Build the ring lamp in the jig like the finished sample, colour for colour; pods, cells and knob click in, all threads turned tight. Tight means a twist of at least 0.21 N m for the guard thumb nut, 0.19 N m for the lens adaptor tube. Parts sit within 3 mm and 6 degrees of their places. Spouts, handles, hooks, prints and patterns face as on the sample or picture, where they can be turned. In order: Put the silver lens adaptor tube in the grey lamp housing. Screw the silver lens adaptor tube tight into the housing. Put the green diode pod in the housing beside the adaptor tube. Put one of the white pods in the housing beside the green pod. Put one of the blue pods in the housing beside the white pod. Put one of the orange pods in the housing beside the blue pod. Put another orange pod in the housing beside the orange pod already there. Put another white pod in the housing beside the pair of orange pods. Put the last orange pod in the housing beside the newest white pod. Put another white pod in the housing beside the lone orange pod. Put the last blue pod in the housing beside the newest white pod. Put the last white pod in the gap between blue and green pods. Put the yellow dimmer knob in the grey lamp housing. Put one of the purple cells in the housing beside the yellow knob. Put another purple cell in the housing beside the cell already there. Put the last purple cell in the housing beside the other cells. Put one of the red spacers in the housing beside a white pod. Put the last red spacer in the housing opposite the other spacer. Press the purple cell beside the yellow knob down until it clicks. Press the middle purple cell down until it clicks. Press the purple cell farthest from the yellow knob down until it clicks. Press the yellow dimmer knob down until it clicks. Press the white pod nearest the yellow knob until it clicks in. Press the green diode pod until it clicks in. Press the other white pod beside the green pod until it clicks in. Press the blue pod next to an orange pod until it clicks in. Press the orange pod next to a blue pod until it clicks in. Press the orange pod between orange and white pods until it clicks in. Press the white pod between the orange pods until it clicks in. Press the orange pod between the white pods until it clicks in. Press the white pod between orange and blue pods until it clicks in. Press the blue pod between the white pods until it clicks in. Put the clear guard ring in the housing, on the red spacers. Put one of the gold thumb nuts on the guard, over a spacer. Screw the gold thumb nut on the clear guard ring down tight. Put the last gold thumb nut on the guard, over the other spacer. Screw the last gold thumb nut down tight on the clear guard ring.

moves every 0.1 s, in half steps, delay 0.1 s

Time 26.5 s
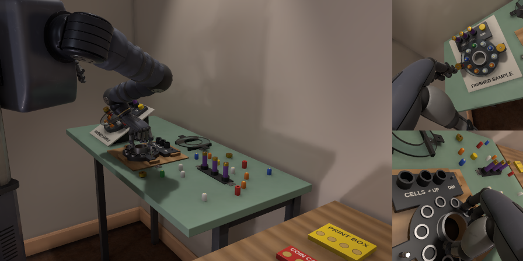C517 R442623598500600500596500472033t515514624i515578626m506545562r489543556l478541551e465547548 L366565634500600500434500425096t515512623i521394624m504394625r487393622l472396602e272524593

R500498500500484500500t500499500i500501500
R500498500500472500500t500498500i500502500
R501498501500442500500t500497500i501503500e532474493
R501500501500414500500t500495500i501505500m500500501r500499501l500500501
R501500499500400500500i501505500m500499505r500498504l500499503e559454483
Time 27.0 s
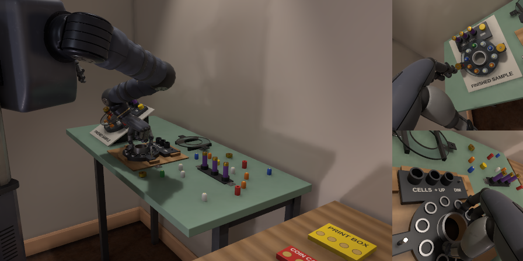C517 R442622598500600500600500506038t516510624i515582626m506545562r489543556l478541551e472542546 L366565634500600500434500425096t515512623i521394624m504394625r487393622l472396602e272523592

R500500497500398500500m500498507r500499503
R500500497500398500500m500498508r500499506l501498506e569472458
R499500499499398501500t499500500m500500506l501500504
R500500500500398500500m500500504r500500502
R501498501501398501500m500501503r500500502l500500502e549450467
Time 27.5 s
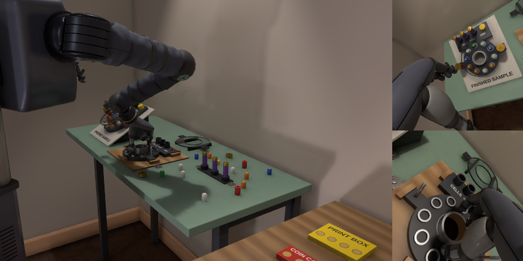C517 R442623598501600500553500585043t515507624i515586626m506543572r490541563l478540557e488533536 L366565634500600500434501425096t515512623i521394624m504394625r487393622l472396602e272524593

R501500499500398503500r500500502e542454469
R501500501499398501500m500500501
R501500501500398500500r500500502l501500501
R500498503501402501500
R501498504500420503500r500499501
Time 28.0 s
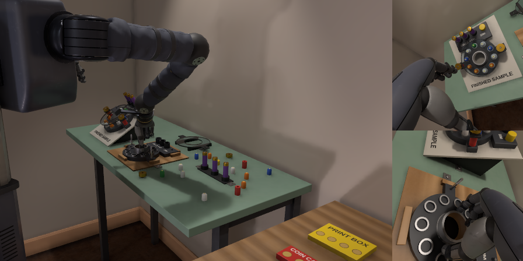C517 R442623597501600500462500593042t515507624i515586626m506543574r490541565l478540559e492518536 L366565634500600500434501425096t515512623i521394624m504394625r487393622l472396602e272524593

R500496506500440503500
R499496504500450500500e469478529
R500498500500450500500
R501500499499434501500e486516514
R499500501499412501500e487542510 Le500496500
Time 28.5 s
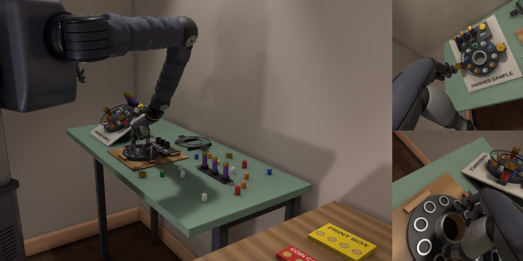C517 R442622598500600501418500557042t515507624i515586626m506543574r490540566l479540559e484513543 L366565634500600500434501425096t515512623i521394624m504394625r487393622l472396602e272524593

R500502500499400499500e486566509
R501502499499398499500e476576510
R501500499500398500500e459580519
R501500499500398500500e439576527
R500502497499398499500
